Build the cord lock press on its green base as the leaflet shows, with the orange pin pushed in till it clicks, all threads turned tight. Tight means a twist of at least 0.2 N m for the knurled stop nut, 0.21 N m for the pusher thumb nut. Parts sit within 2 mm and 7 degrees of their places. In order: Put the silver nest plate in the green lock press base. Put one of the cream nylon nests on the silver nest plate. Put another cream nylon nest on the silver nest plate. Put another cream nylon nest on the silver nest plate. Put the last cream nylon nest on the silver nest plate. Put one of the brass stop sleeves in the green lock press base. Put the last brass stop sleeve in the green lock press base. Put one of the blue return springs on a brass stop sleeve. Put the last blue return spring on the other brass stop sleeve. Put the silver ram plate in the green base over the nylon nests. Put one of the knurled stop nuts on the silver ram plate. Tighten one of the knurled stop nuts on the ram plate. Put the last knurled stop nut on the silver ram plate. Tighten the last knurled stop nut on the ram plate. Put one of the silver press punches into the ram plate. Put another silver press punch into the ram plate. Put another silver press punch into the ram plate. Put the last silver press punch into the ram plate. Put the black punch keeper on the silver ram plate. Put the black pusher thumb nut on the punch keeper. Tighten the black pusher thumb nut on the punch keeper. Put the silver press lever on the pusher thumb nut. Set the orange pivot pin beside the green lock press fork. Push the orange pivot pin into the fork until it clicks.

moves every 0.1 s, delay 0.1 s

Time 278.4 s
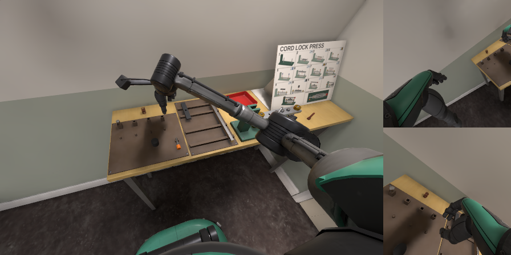C551 R476589346500600500479500598026t515527625i523567626m507567626r490541566l479539560e560568302 L395525270500600501529501404096t515512623i521394624m504394625r487393622l472396602e381524179 E482542

R443508495500504501500
R443509496500504501500
R444509496501504500500e447487492
R445510496501504500500e451477493
R452511497501503501500e458473494
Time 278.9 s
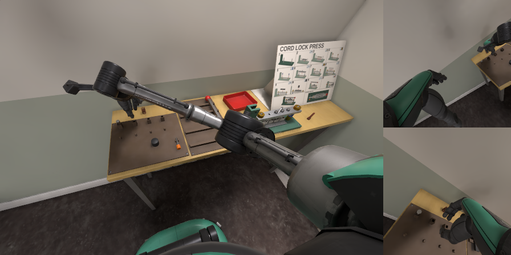C551 R446593344500600500486500599026t515527625i523567626m507567626r490541566l479539560e531565300 L395525270500600501529501404096t515512623i521394624m504394625r487393622l472396602e381524179 E482542

R467514498500503501500e471479494
R482517500500502501500e483488496
R493514501e494495499
R498509501e500497501
R500505500500500501500e502497502
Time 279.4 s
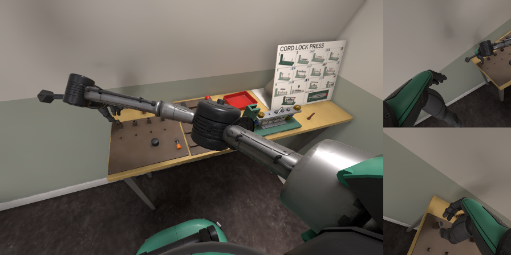C551 R431600343500600501490499600026t515527625i523567626m507567626r490541566l479539560e517555298 L395525270500600501529501404096t515512623i521394624m504394625r487393622l472396602e381524179 E482542

Re502496503
hold
hold
hold
hold
hold
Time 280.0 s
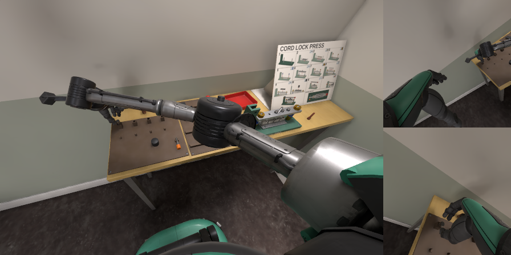C551 R430602343499600501490499600026t515527625i523567626m507567626r490541566l479539560e517554299 L395524270500600501529501404096t515512623i521394624m504394625r487393622l472396602e381524179 E482542

R501500500
hold
R501500500
Re501497501
hold
R500500500
R500503500
R500507501e499498501
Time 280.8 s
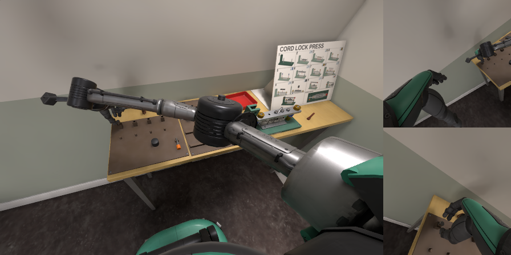C551 R431602343499600501490499600026t515527625i523567626m507567626r490541566l479539560e518554299 L395525270500600501529501404096t515512623i521394624m504394625r487393622l472396602e381524179 E482542

R500509501e500497501
R501509501e500497501
R501507500e500498501
R500504500e499497501
R500502500e499498501
